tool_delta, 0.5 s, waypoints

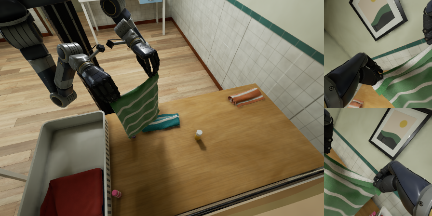R -186 430 379, 42 85 -30, 61 -51 -60, 0, tips 15 39 125, 21 53 126, 3 52 127, -13 47 122, -28 49 110. L -55 431 510, 30 86 -42, -61 51 60, 0, tips 16 -36 125, 22 -52 126, 4 -50 126, -12 -47 122, -28 -49 109. Base. Camera 1733, -1 80 59, 100 1 0

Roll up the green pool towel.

R501499499500500500501t504532484i499482492m502488493r500501500 L501501499500500500500t503466484i496521490m501509495r500499500l500500500 B500500500
